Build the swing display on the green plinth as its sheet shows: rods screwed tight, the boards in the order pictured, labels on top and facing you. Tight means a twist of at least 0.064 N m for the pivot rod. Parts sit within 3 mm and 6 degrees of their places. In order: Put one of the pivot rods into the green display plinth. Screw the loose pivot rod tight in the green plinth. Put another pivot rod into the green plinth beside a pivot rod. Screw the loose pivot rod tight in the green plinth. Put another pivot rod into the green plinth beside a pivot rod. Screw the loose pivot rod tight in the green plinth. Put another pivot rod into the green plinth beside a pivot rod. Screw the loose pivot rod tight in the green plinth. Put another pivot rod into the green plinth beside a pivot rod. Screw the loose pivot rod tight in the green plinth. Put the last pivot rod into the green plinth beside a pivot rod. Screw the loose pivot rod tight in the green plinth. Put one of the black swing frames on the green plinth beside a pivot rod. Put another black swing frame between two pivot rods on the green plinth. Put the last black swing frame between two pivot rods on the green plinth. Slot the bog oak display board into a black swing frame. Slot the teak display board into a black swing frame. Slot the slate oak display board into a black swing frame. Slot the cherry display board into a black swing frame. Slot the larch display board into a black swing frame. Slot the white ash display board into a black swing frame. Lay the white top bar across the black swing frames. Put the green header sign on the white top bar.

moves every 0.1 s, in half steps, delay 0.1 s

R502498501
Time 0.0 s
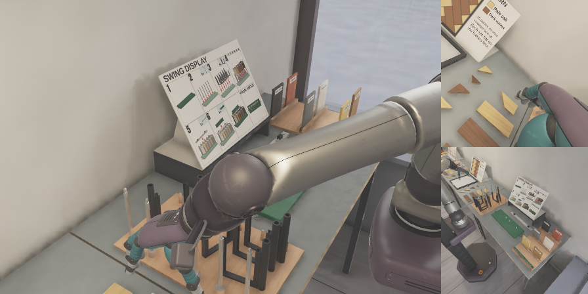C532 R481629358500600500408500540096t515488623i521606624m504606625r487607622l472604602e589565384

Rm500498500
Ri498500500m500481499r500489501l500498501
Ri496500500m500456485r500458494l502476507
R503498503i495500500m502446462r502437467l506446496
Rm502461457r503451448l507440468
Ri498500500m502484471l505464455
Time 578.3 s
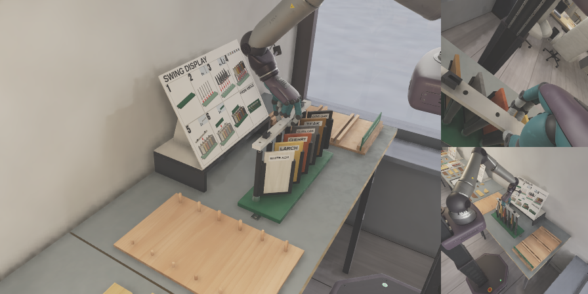C532 R549644517498600501584503446021t516531623i523567625m506567624r489542556l478541551e568530483

R504510501
R504510501
R504510501
R502510501
R502510501
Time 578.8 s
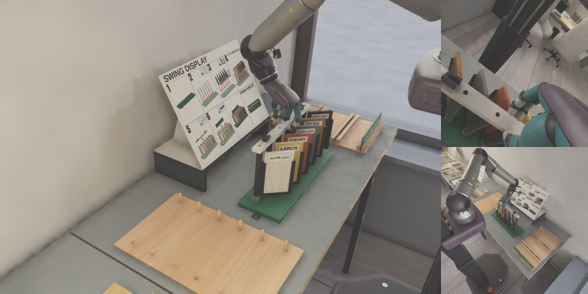C532 R549647517498600501584503446021t516531623i523567625m506567624r489542556l478541551e568532483

R502510501
R504508501
hold
hold
R502498501
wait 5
R504500501t500509497i500495499m500495498
Rt499500500i500499500m500499500
Rt500498500i500502500m500502500
Rt500496500i500504500m500504500
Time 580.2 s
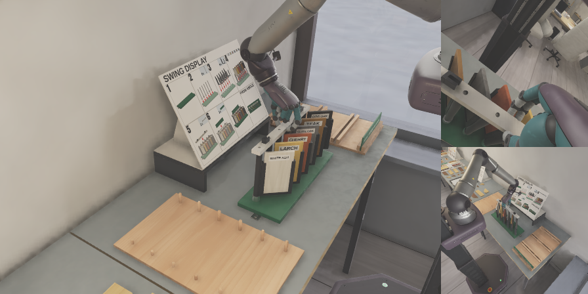C532 R549648517498600501584503446024t515529624i523568625m506568625r489542556l478541551e567533483

Rt500492500i500507500m500507500r500499502l500499501
Rt500492500r501497503l501497503
Rt500494501i500503500m500503501r500499506l501498505
Rr500499504
Rr500500503
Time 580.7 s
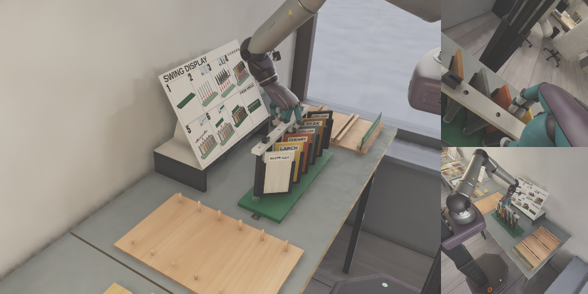C532 R549648517498600501584503446040t515520624i523575625m506575625r490540562l479539556e567533483

Rr500500502l500500502
Rr500500502
Rr500500502l500500502
Rr500500502
Rr500500502l501500502
R502496501
R502484501
R506468502
R516442509
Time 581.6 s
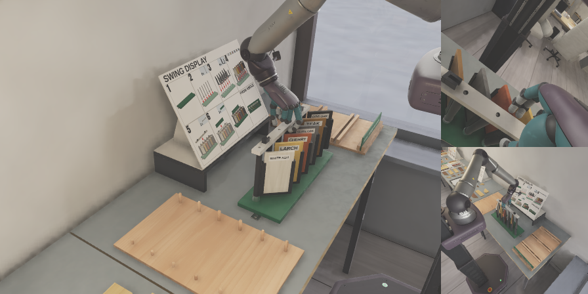C532 R549647517497600501584503446040t515520624i523574625m506574625r490540566l479539560e568532483

R532424520
R561430541
R585452559500504500500t500506500i500495500m500494500
R596480564498526499500t500502500i501500500m500499500
R589498558498554499500t500509499i500496500m500496499r500500499l500500499
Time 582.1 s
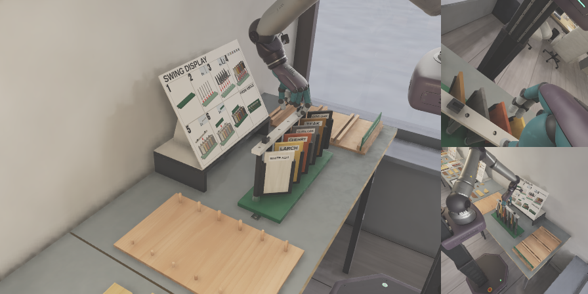C532 R559635524497600501584503445034t515522624i523572625m506571626r490540566l479539560e572521485

R577506548496580501500t500504500i500496500m500495500r500500501l500501500
R572510540495594503500t500504500m500495500r500500501l500500501
R571510536494602505500t500503500i500496500m500496500l500500501
R573512534494604507500i500496500m500497500
R577514536495604509500t500501500i500499500m500499500r500500499
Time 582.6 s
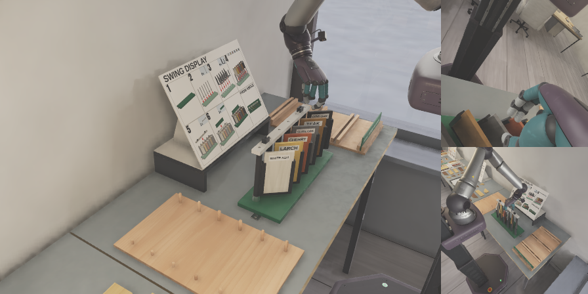C532 R574636533496600500540502408023t515529624i524567625m506566625r490540567l479539560e575519502

R580518539497604511500t501509497i500496499m500495498r500500498l500500498
R589522545499604510500t500499500i500501500m501500500r500500499l500500499
R597528554500604508500t500506498i500497499m500497499r500500499
R604532562498604506500t501512497i499493499m500494498r500500497l501501498
R609534570499602504500t502518494i499490498m499491497
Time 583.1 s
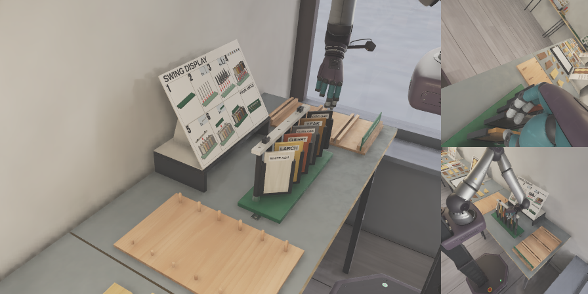C532 R591641542490599504467500406013t516534623i524563624m506562624r490540565l478539559e582519524

R607536574498602501500t499493502i500504501m500503501r500500502l500500501
R601536574496602501500i501506502m500507503r500500502
R588534570492604500500t498486504r500500502e565542603
R574530566490604499500r500500501e564536586
R564526559489604501500e560530570
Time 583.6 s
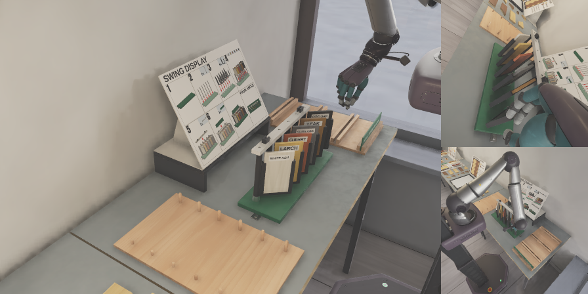C532 R612648557493600506412497452018t515531624i524564626m506564625r490540565l478539559e596527547

R557526555489604503500
R555524552491604503500
R554526551493602504500
R557526548494596505500
R563530548499586504500
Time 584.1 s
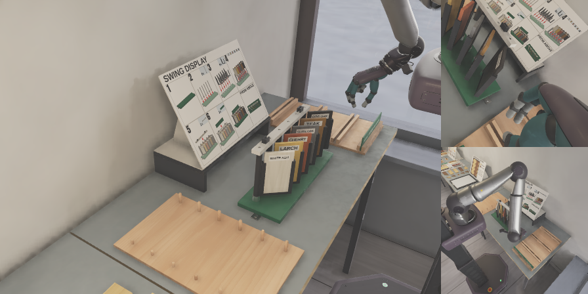C532 R623654568495600502403494524019t515530624i524564626m506564625r490540566l478539559e608531559

R578540554499560502500
R590554562
R590568562
R578576553502502501500e558590544
R551570532
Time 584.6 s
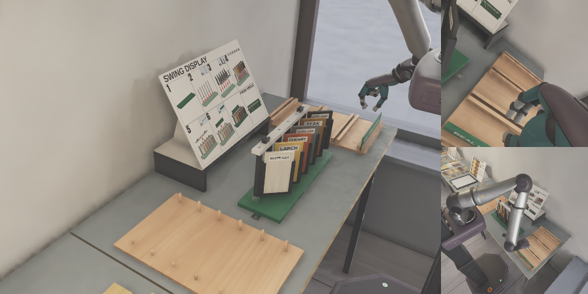C532 R639664580494600503416493554019t515530624i524564626m506564625r490540566l478539559e622543569

R527556514
R508532502
R502514499
hold
hold
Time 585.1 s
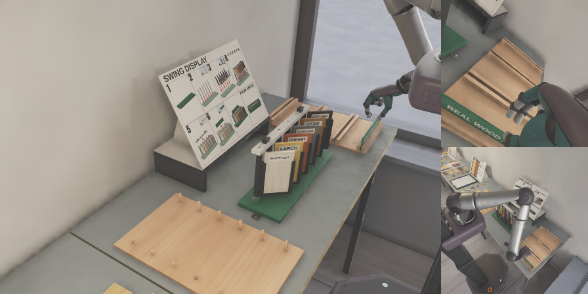C532 R644673583494600504416493554019t515530624i524564626m506564625r490540566l478539559e625551571

hold
hold
hold
R499500496
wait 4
R502508494
R502520492
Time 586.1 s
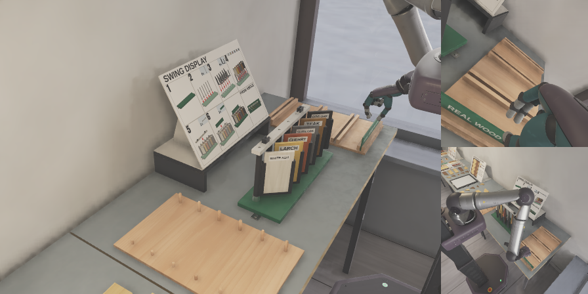C532 R644674583494600504416493554019t515530624i524564626m506564625r490540566l478539559e625551571

R502536492
R502544494
R501544496
R501534498
R502520499
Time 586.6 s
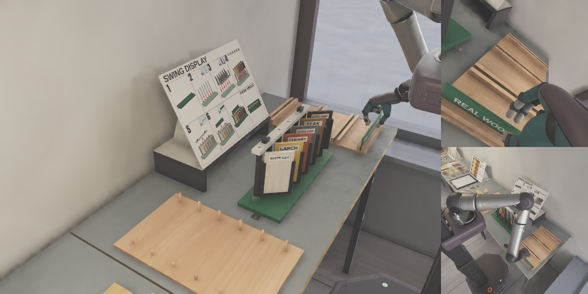C532 R644682582494600504416493554019t515530624i524564626m506564625r490540566l478539559e626558572

hold
hold
R501500498t500505500i500494500m500495500
hold
Ri500494500m500494500
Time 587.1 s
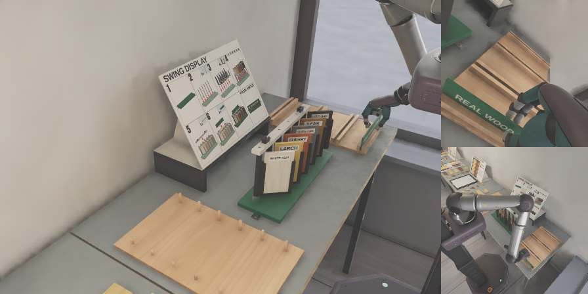C532 R644683582494600504416493554012t515533624i524560626m506560626r490540566l478539559e627559572

Rt500504501i500494500m500495500
Rt500503501i500494500m500495500
Rt500505500i500494500m500494500
Rt500507499
Rt501507498i499496498m500498498
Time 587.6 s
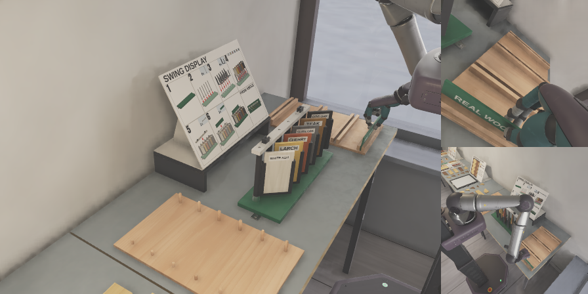C532 R644683582494600504416493554001t515537625i525553627m506553626r490540566l478539559e627559572

Rt502515494i498492496m500495496r500501498l501500498
Rt503523490i497489494m499491494r500500497
Rt503523490i496488495m499490495r500500497l501500497
Rt502522491r500500497
Ri496487495r500500497l500500498
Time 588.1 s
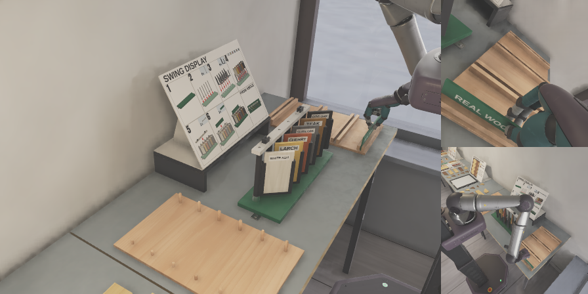C532 R644683582494600504416493554000t515540624i523553626m506553625r490540562l479539556e627559572

R501492498r500500497l500500498
R501480498
R497456495r500501497l500501498
R490426491
R475404478r500501498l500501498
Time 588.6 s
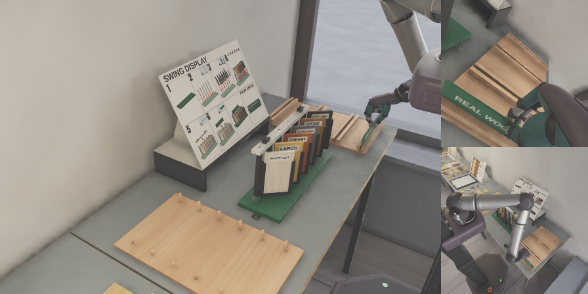C532 R644677582494600504416493554000t514539624i523553626m506553625r490541558l479540553e625554571

R451396462
R429402445r499501498l500501498e437402454
R413410436e427404443
R403418433498496499500
R397422440498490499500r500502499
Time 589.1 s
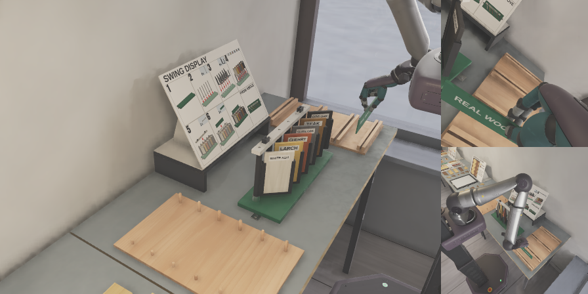C532 R630658573494600504416493554000t514539624i523553626m506553625r490542556l478542551e613534562

R393426447496486499500
R391426453496482499500
R387430452496482499500
R386432447498484499500
R389436440498488499500e464414389
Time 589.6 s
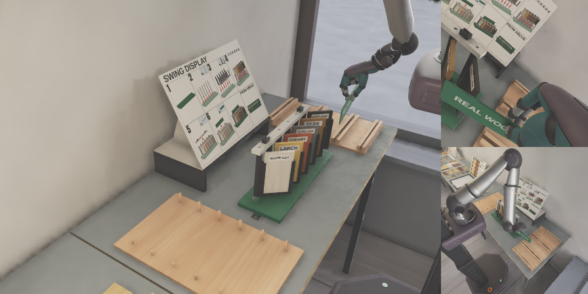C532 R607643563495600502411495545000t514539624i523553626m506553625r490543556l478542551e602513543

R391440432
R393444424
R397450419499502502500
R402454410499508502500
R408462402499514504500
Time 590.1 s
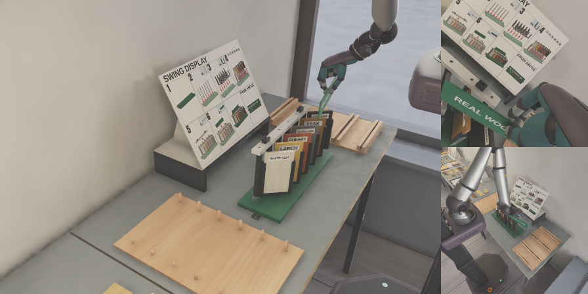C532 R584632548495600501410495544000t514539624i523553626m506553625r490543556l478542551e598498520

R412468395499520504500
R416472391501520504500e489472361
R410472396501516502500e498476362
R403470404e509478373
R400476416e509488394
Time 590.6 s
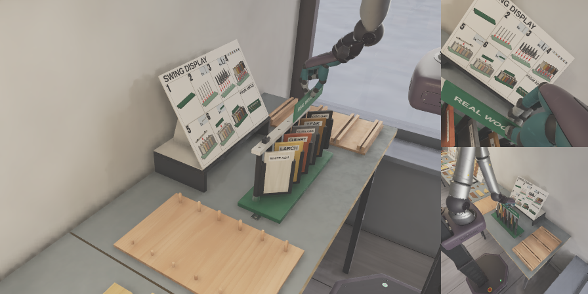C532 R565626527493600502416493554000t514539624i523553626m506553625r490543556l478542551e596492493

R403490425
R422508441
R451524462
R478526483
R495518494
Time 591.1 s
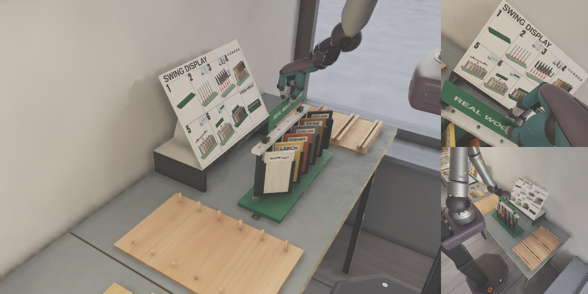C532 R550628516493600502416493554000t514539624i523553626m506553625r490543556l478542551e593495481

hold
hold
hold
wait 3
R505498504
R505498506
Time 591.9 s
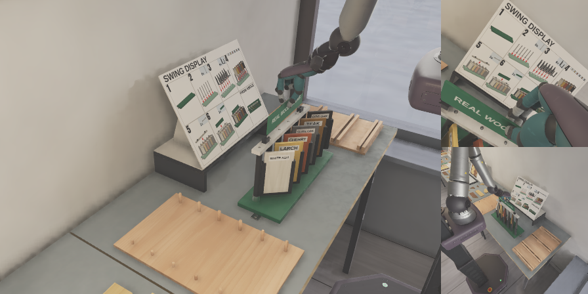C532 R550629515493600502416493554000t514539624i523553626m506553625r490543556l478542551e592496480

hold
hold
hold
hold
R503500503498504501500
R503500505495506503500
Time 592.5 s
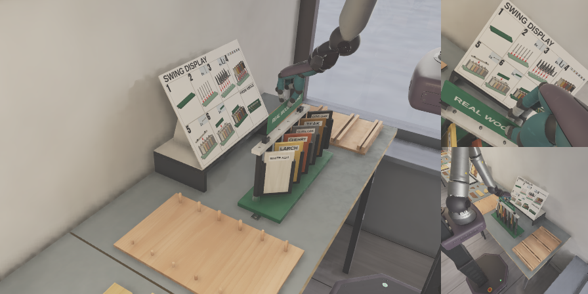C532 R550629516493600502416493554000t514539624i523553626m506553625r490543556l478542551e592495481

R503500505495506503500
hold
hold
hold
R502502501
R500506500
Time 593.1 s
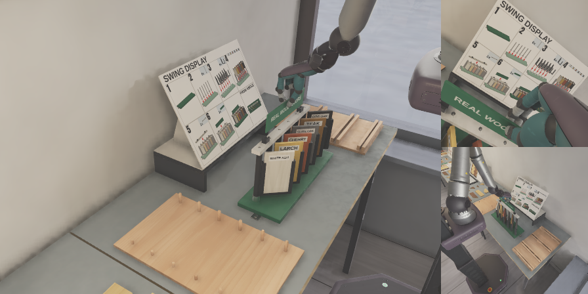C532 R550629517492600500418493557000t514539624i523553626m506553625r490543556l478542551e592496482

hold
hold
R502500501
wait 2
R504500501
R504504501
R504508501
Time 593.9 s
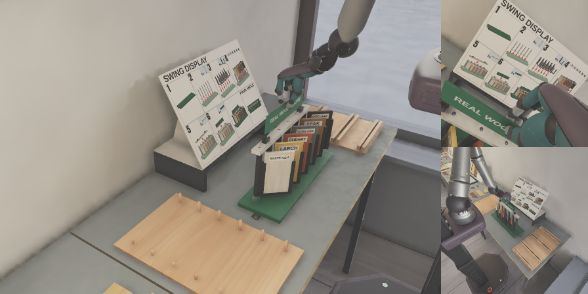C532 R550630517492600500418493557000t514539624i523553626m506553625r490543556l478542551e591497482

R504510501
R503510503
R505508504t502521492
R505508506
R505508504
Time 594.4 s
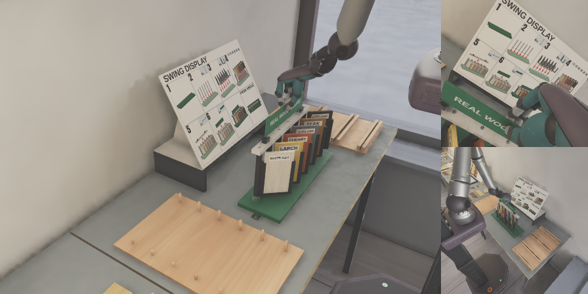C532 R550632517492600500418493557000t514539624i523552626m506553625r490543556l478542551e589498483

R503510503
R504510501
R504508501
hold
hold
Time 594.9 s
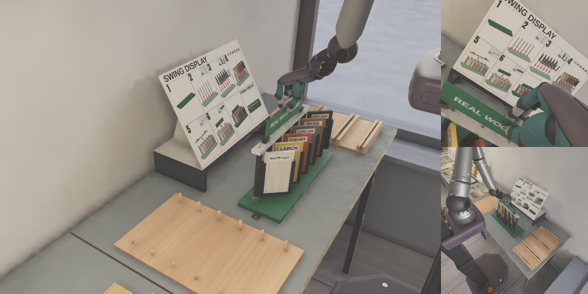C532 R550634517492600500418493557000t514539624i523553626m506553625r490543556l478542551e587500484

hold
R504500501
R502502499502498499500
R501506496
R501510496505498497500
R501512498502500499500
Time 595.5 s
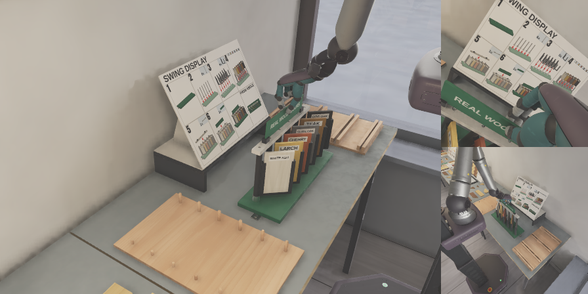C532 R550635517492600501417493556000t514539624i523553626m506553625r490543556l478542551e586501482

hold
hold
R504498501
hold
hold
hold
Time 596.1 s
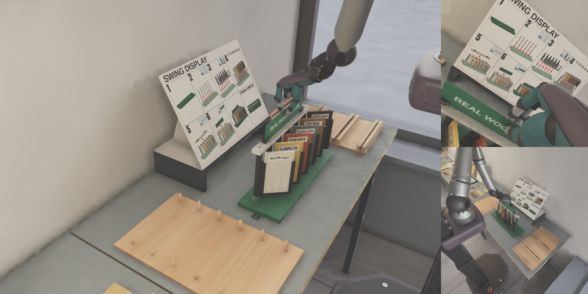C532 R550636517493600502417493556000t514539624i523553626m506553625r490543556l478542551e585502482

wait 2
Rt501512496i499493497m500495497
Rt500501500i500499500m500499500
Rt500498500i500502500m500502500
Rt500496500i500504500m500504500
Rt500492499i500511499m500509499r500499502l500499501
Rt501491499i500511499m500509500r500498504l500499504
Rt501495500i500507500r500497505l500499503
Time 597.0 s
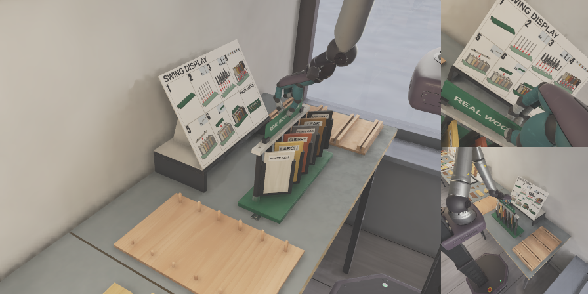C532 R550636517493600502417493556013t514533624i523560625m506560625r490543557l478541551e585502482

Rr500499506l501499505
hold
Ri500499500r500501503l500500503
Rr500500502l500500502
Rr500500502
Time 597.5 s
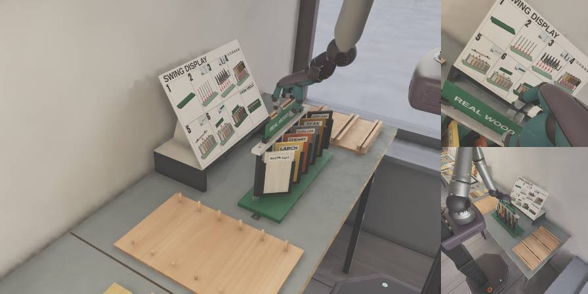C532 R550636517493600502417493556020t515529624i523564626m506564625r490541564l478540558e585502482

hold
Rr500499501l501500501
Rt500496500i501505500m500505500
R504486501t500490500i501510500m500510500
R504470501i500509500
R503440497
R505416491
